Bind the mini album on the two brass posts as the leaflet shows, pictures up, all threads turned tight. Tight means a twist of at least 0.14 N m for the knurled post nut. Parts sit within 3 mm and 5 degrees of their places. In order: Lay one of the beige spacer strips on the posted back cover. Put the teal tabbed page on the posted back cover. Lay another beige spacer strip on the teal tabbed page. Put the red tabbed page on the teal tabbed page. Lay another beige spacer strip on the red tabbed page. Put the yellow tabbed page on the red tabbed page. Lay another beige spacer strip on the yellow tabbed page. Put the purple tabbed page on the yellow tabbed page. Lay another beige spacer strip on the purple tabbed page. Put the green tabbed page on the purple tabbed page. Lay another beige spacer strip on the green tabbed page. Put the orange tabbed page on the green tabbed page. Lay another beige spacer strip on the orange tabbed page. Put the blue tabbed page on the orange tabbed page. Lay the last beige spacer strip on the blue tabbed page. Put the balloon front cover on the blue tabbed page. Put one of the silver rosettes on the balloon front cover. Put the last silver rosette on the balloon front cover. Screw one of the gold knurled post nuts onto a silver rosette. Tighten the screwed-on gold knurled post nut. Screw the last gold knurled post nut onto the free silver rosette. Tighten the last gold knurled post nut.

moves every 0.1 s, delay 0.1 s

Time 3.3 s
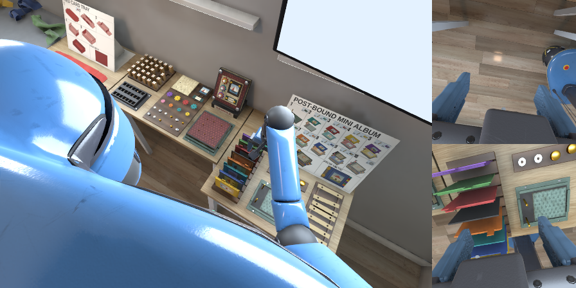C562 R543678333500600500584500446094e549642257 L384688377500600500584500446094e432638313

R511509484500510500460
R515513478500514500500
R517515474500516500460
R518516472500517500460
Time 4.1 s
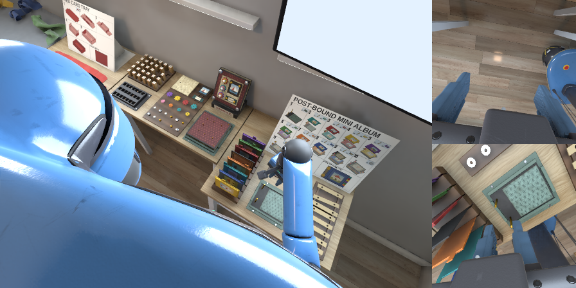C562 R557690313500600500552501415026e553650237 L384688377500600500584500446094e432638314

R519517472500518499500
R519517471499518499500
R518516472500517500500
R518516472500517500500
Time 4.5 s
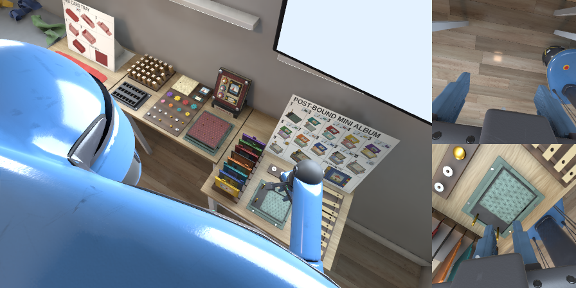C562 R565697300500600500526500404026e553652224 L384688377500600500584500446094e432638314

R518517472500518500500
R518517472500518500500
R518516472500518499500
R518516472500518499500
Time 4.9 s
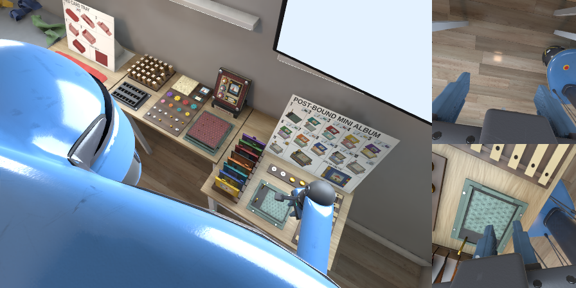C562 R573705288499600500499500400026e551652212 L384688377500600500584500446094e432638314

R518517471500517500500
R519517471500517500500
R519516472499518499500
R518516473499518499500
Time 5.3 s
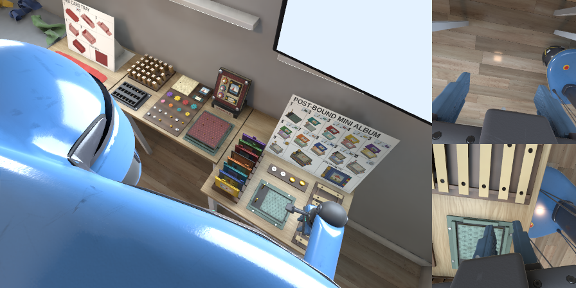C562 R581712275500600500472500404026e546651204 L384688377500600500584500446094e432638314

R517516474500517500500
R515514475500515500500
R512510482500511499500
R507506489500507499500
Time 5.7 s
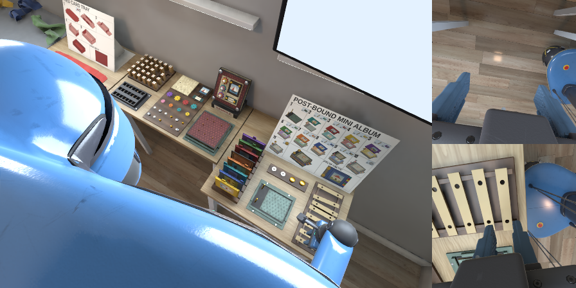C562 R588719264499600500449500414026e541650201 L384688377500600500584500446094e432638314

R503503494
hold
hold
hold
R502505499
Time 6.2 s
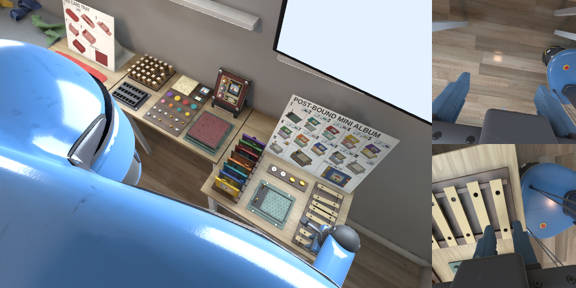C562 R590720262500600500446500416026e539650201 L384688377500600500584500446094e432638314

R504511498
R506517497
R506520496
R504518497
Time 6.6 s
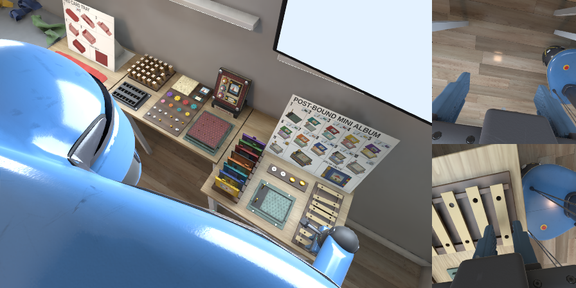C562 R591725261500600500446500416026e540650202 L384688377500600500584500446094e432638314

R501513499
R500506500
hold
hold
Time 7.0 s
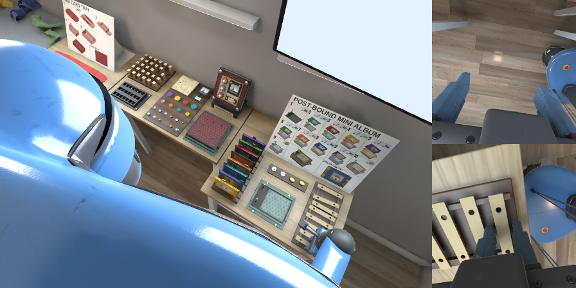C562 R592731260500600500446500416026e540650203 L384688377500600500584500446094e432638314

R500500500500500500474
hold
hold
hold
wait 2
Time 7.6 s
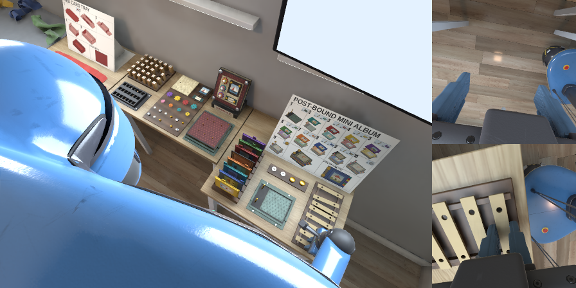C562 R592731261500600500446500416017e540651203 L384688377500600500584500446094e432638314

R500498500
R499492500
R498487502500498500500
R494485508499492500500
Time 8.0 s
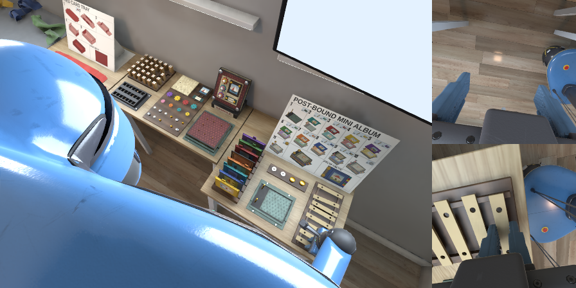C562 R592728261500600500446500416017e540650203 L384688377500600500584500446094e432638314

R489485514499486500500
R486485517500483501500
R486485518500482501500
R486486518500482500500
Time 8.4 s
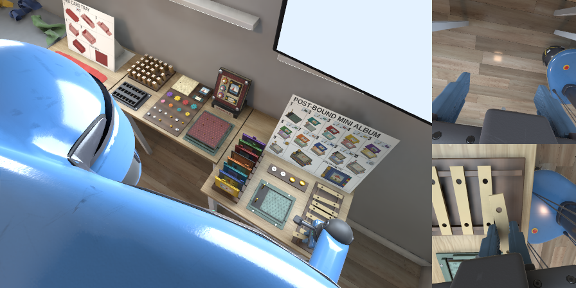C562 R587722267500600499466500406017e542650202 L384688377500600500584500446094e432638314

R485487518501482500500
R485490518500482501500
R486492518500482501500
R485495518500482501500
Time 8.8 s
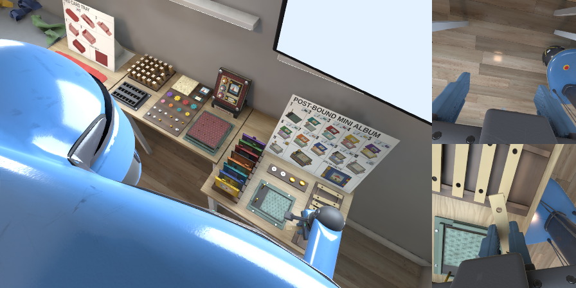C562 R581717275500600499493499400017e546651203 L384688377500600500584500446094e432638314

R485497518500482501500
R486498519500482500500
R486498518500482500500
R485499518500482501500
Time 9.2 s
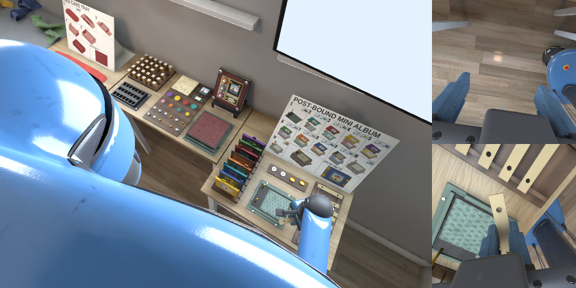C562 R574715283500600499521499402017e549652207 L384688377500600500584500446094e432638314

R485498518501482501500
R486498518501482500500
R486498518500482500500
R485499518500482501500
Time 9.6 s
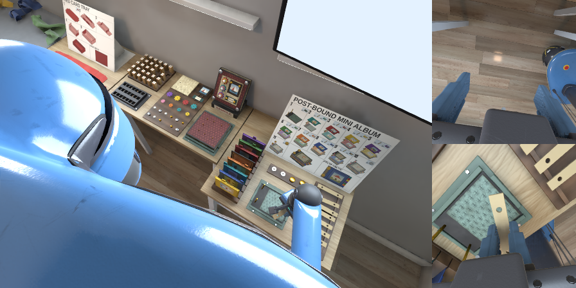C562 R568715291500600500547500412017e551652212 L384688377500600500584500446094e432638314

R485498518500482501500
R486498518500482500500
R486498518500482500500
R486498517500482500500
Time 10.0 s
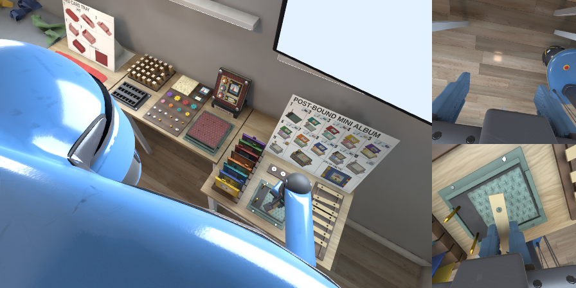C562 R561714300500600499570499429017e552652219 L384688377500600500584500446094e432638313

R487498516500484501500
R490499511500489501500
R494499507501493500500
R498500503501496500500
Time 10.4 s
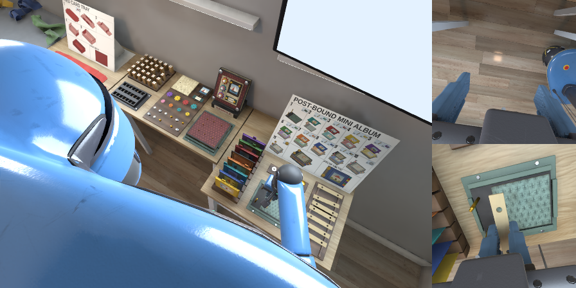C562 R556714305500600499583500445017e553652226 L384688377500600500584500446094e432638313

hold
hold
R496501502
R491502505
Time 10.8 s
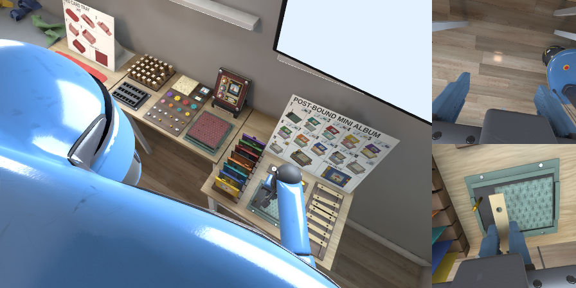C562 R556714306500600500585500447017e553652226 L384688377500600500584500446094e432638314

R486504508
R483505510
R485504508
R490503506
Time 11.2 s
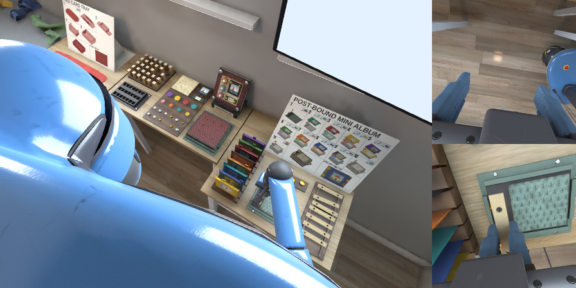C562 R549716310500600500585500447017e552651230 L384688377500600500584500446094e432638313

R495505503
R499508500
R500513499
R500517499
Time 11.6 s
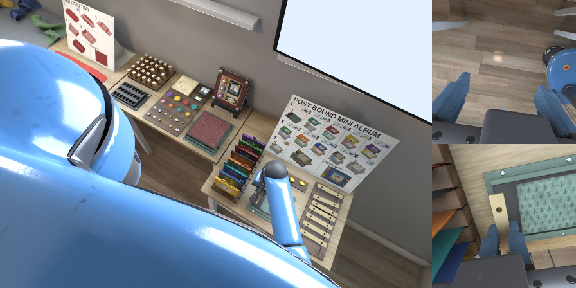C562 R547719311500600500585500447017e551651232 L384688377500600500584500446094e432638314

R500522500
R500525500500500500500
R500520500
R500513500
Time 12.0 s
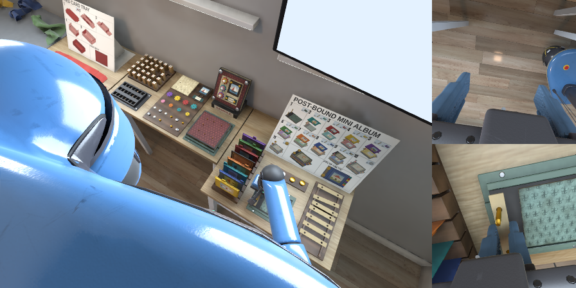C562 R547729311500600499585500447017e551651233 L384688377500600500584500446094e432638313

hold
R500501500
hold
hold
R500500499500500500510
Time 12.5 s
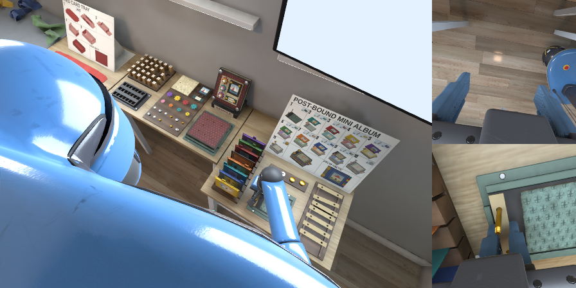C562 R547731311500600500585500447017e551650234 L384688377500600500584500446094e432638314

R500500499500500500506
hold
hold
R501498500
R501492500
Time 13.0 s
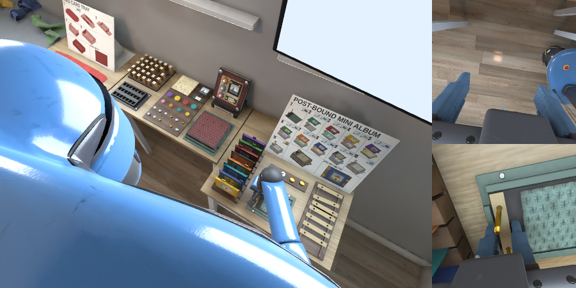C562 R547731311500600500585500447023e551650234 L384688377500600500584500446094e432638314

R500484500
R500470500
R499459501500499500500
R497460502501493500500
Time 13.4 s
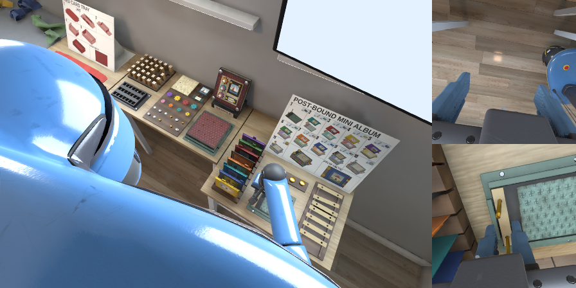C562 R547721311500600500585500447023e551651232 L384688377500600500584500446094e432638313

R495466503502486500500
R495472504503483501500
R494476504503482501500
R494477504503482501500
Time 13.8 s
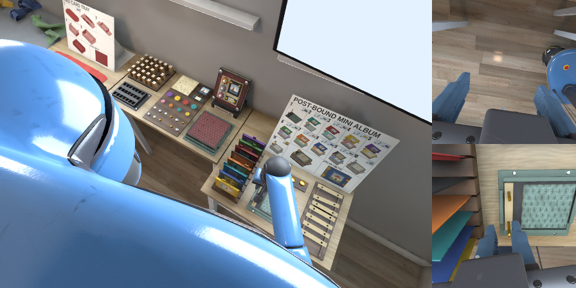C562 R546707312498600504594503466023e551651230 L384688377500600500584500446094e432638314

R494478505503482501500
R494481505503482501500
R493483504503482501500
R493486504503482501500
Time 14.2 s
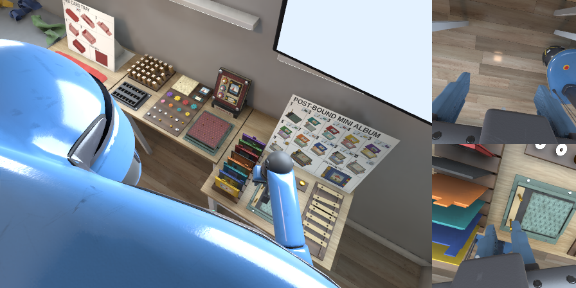C562 R543697314495600508600505493023e551651231 L384688377500600500584500446094e432638314

R494489504504482501500
R494490504504482501500
R494490504503482501500
R493490504503482500500
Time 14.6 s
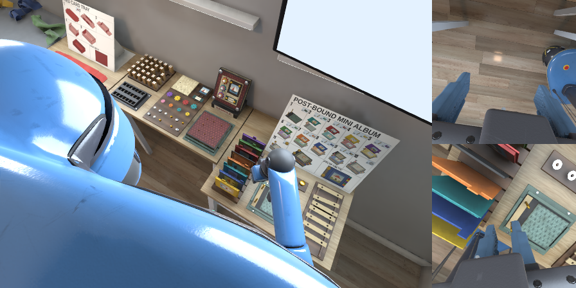C562 R540692316491599512597506522023e551651231 L384688377500600500584500446094e432638314

R493490504503482500500
R493490504503482501500
R494491504504482501500
R494495504504482501500
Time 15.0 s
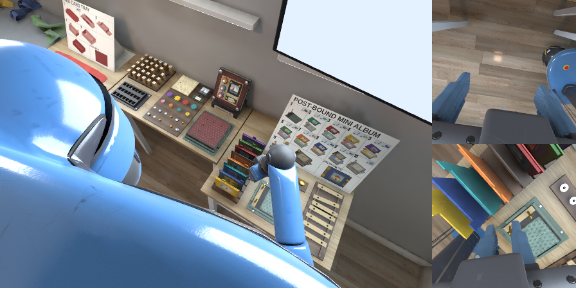C562 R537688318487598513588505548023e551651233 L384688377500600500584500446094e432638313

R493498503503482501500
R493501503503482501500
R493504503504482501500
R494505503503483501500
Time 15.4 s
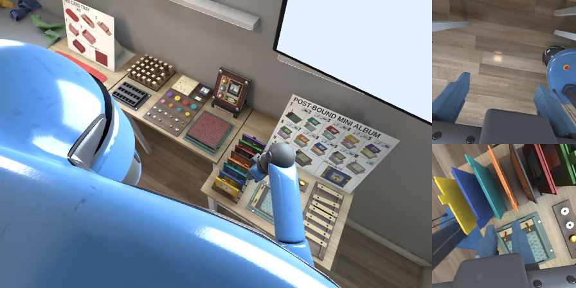C562 R534688320482597514571503571023e551650234 L384688377500600500584500446094e432638314

R495505502503484501500
R496504502503488501500
R498503501501493501500
hold
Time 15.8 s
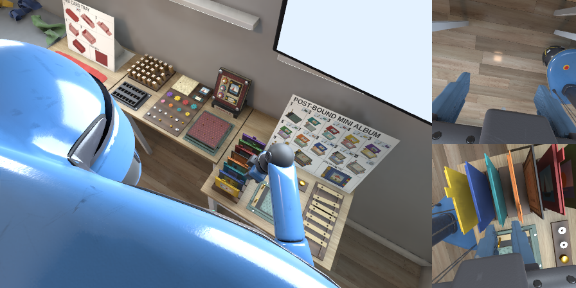C562 R532690321478596514554500584023e551650234 L384688377500600500584500446094e432638313

hold
hold
R497506500501500499500
R495512501
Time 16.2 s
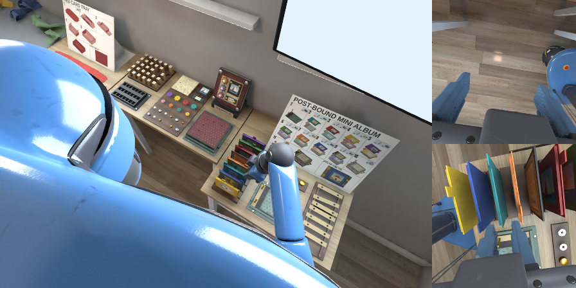C562 R531690321477596514553500585023e551650235 L384688377500600500584500446094e432638313

R495518502
R495522503
R495520503
R496515502
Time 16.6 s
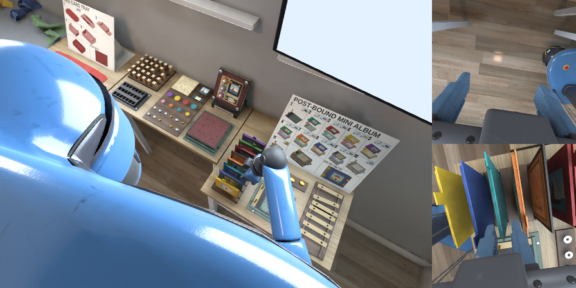C562 R529699322478596514553500585023e550650235 L384688377500600500584500446094e432638314

R498508501
R500502500
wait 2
R500500499500500500477
hold
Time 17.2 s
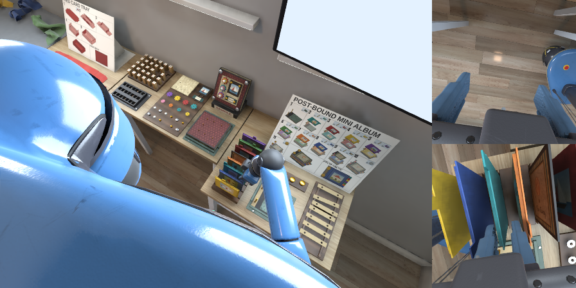C562 R528702322478596514553500585023e550650235 L384688377500600500584500446094e432638314

hold
hold
hold
hold
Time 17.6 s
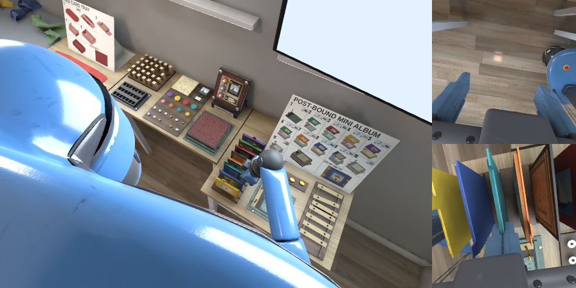C562 R528702322478596514553500585005e550650235 L384688377500600500584500446094e432638314

R501498501
R500492501
R500483500
R502471499
R506463496
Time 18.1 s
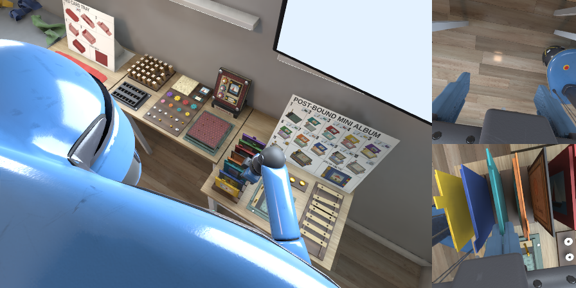C562 R528697322478596514553500585005e550650235 L384688377500600500584500446094e432638313

R520468487
R535479478
R543485473
R546488471
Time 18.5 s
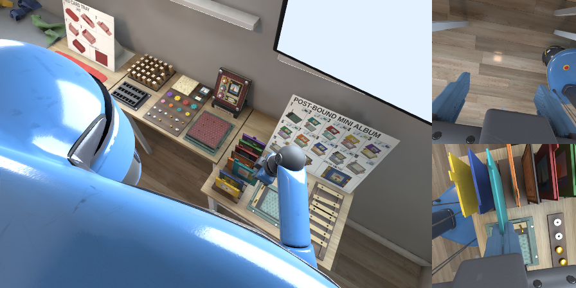C562 R539684316478596515553499585005e552651232 L384688377500600500584500446094e432638313

R545491471499502502500
R540493472499504505500
R526500479498507509500
R511507487496510512500
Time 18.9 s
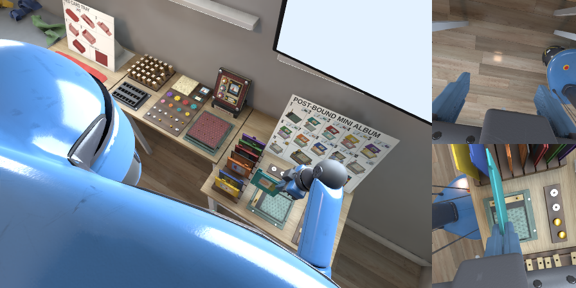C562 R557680304473595515557503582005e554652223 L384688377500600500584500446094e432638314

R505510491496511514500
R504509492496511514500
R503509492496512514500
R503509492497512514500
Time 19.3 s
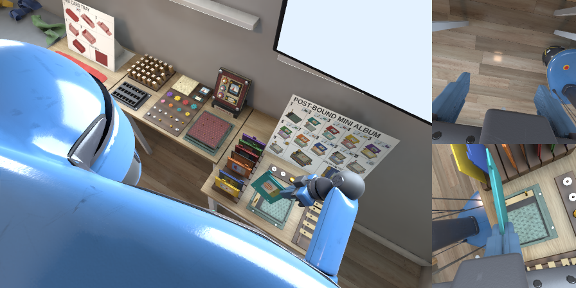C562 R560684300456588516567521571005e554652220 L384688377500600500584500446094e432638313

R503508492497511515500
R503508493497511515500
R504508494497512514500
R504508493496512514500
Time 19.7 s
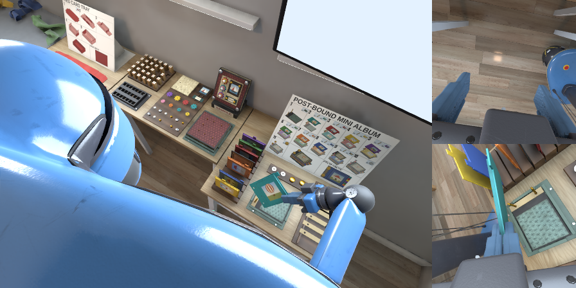C562 R561688297440577521572540557005e553652218 L384688377500600500584500446094e432638314

R504508493496511514500
R504508493497511514500
R504508493497512514500
R504508494497512514500
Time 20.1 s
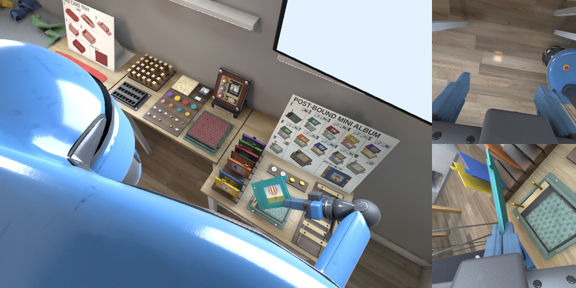C562 R563692293429564529570558542005e552652216 L384688377500600500584500446094e432638313

R504508494497511515500
R505508494496511515500
R506507494496512514500
R506507494497512514500
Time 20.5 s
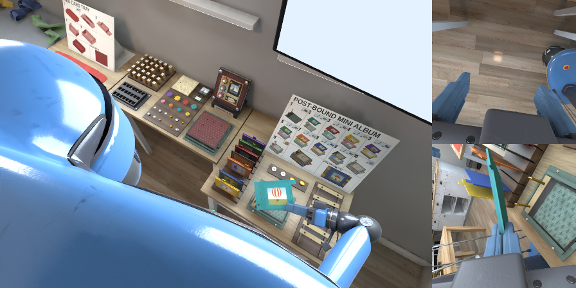C562 R565695291422549540560575526005e552652216 L384688377500600500584500446094e432638314

R505508494497511514500
R505508494496511514500
R506508494496511514500
R506508494497511514500
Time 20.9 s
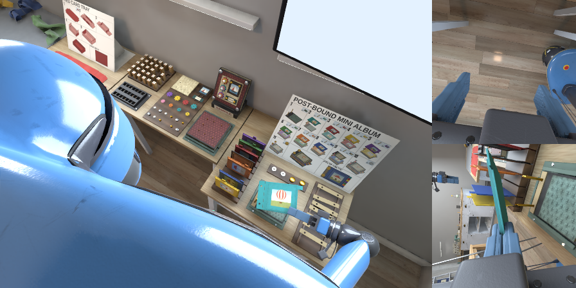C562 R567699288421533552546588512005e551652216 L384688377500600500584500446094e432638314

R507508494497512514500
R507508494496512514500
R506507494497511515500
R506508495497511514500
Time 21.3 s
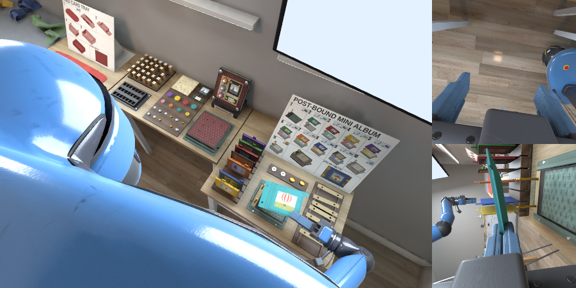C562 R570703285426519564526597501005e551652216 L384688377500600500584500446094e432638314

R505512496497510512500
R502515498497507509500
R499517500498504505500
R497515502
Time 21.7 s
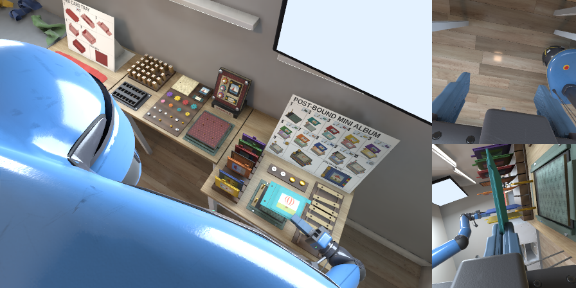C562 R572708284432510573509599495005e554652217 L384688377500600500584500446094e432638314

R498509501
R499503500
hold
hold
R494500503
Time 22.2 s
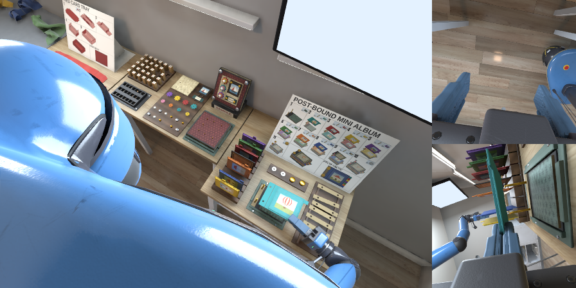C562 R571712285433510573509599495005e556652218 L384688377500600500584500446094e432638314

R489501506501500501500
R488501507
R489502506
R493504503
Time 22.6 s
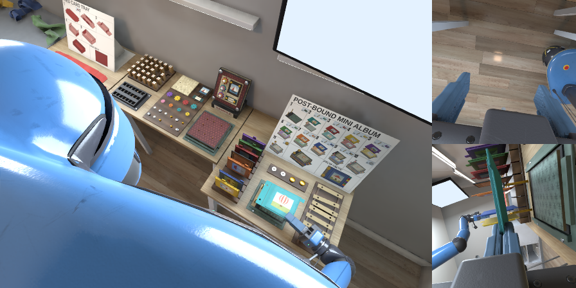C562 R567712287433509573508600495005e555652218 L384688377500600500584500446094e432638314

R498507501
R500509500499500498500
R499511500498499496500
R499513501496500494500
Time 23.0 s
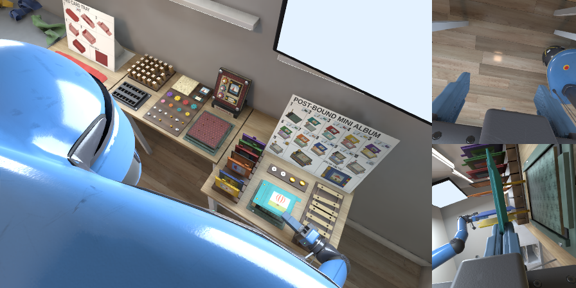C562 R566715288433510573509599495005e556652218 L384688377500600500584500446094e432638314

R499515501495500493500
R498513501496500493500
R499510501497500494500
R499505500498500497500
